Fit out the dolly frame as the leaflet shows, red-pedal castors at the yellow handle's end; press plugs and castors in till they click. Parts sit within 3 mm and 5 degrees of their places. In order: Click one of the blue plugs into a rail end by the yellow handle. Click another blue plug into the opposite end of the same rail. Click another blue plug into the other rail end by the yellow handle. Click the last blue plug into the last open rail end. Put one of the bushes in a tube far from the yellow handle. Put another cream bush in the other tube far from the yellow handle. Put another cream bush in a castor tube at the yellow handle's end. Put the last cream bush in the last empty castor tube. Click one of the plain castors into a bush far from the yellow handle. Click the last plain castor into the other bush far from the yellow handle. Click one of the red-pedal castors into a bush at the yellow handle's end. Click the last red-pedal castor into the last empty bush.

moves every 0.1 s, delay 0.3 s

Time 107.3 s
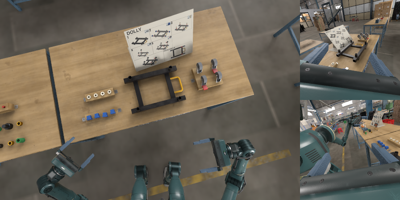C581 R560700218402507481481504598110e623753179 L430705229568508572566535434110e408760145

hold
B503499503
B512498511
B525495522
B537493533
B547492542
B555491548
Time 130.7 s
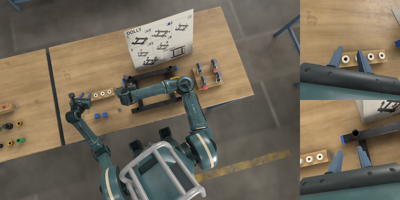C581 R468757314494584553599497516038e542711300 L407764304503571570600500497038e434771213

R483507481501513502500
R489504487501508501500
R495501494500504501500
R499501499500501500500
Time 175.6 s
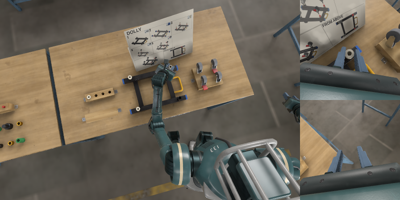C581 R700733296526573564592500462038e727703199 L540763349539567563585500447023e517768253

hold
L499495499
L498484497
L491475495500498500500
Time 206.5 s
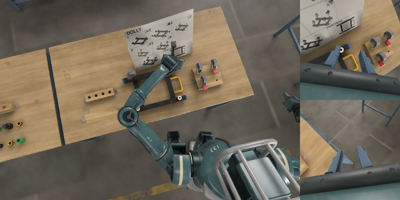C581 R700733296526573564592500462038e727703199 L547732347523587543594491468050e488681267

L544524494494482503500
L544529493495482503500
L543531492495483503500
L540532493495485503500
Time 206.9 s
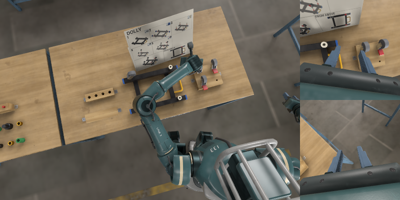C581 R700733296526573564592500462038e727703199 L566737346507591540600494496050e509676277

L534532494496487502500
L521529499498492501500
L508523503499496500500
L501513504
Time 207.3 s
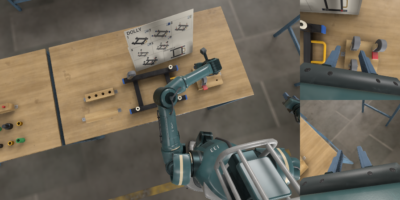C581 R700733296526573564592500462038e727703199 L584751343494594533598499519050e530682284

hold
hold
hold
hold
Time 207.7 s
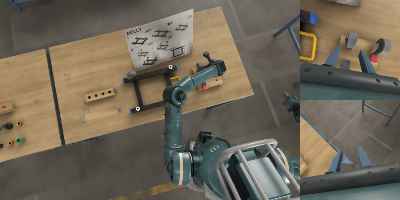C581 R700733296526573564592500462038e727703199 L588759344492595531597500525050e534686285

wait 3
L498511502
L497521505
L497524507500499500500
L498521507
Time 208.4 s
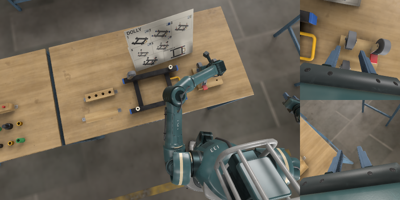C581 R700733296526573564592500462038e727703199 L588759344492595531597500525050e533686286

L499519506
L499516505
L499509503
hold
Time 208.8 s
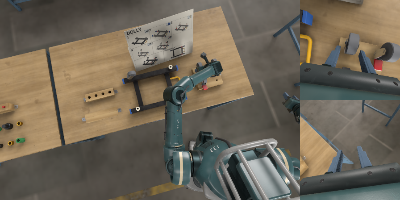C581 R700733296526573564592500462038e727703199 L587767347492595531597500526050e535691287

L500500500
hold
L500500501500500500460
L500500500500500500460
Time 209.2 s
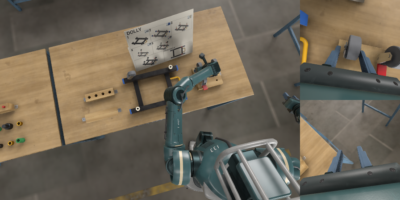C581 R700733296526573564592500462038e727703199 L586772348492595531597500526050e535694287

L500500500500500500460
L500499500501500500465
hold
L500499500500500500500
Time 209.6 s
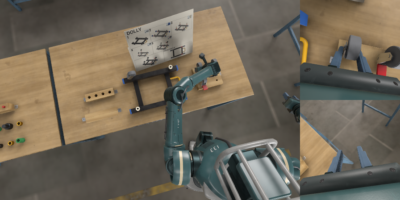C581 R700733296526573564592500462038e727703199 L586772348492595531597500526031e535694287

L500497501
L500487500
L500475500
L500464500
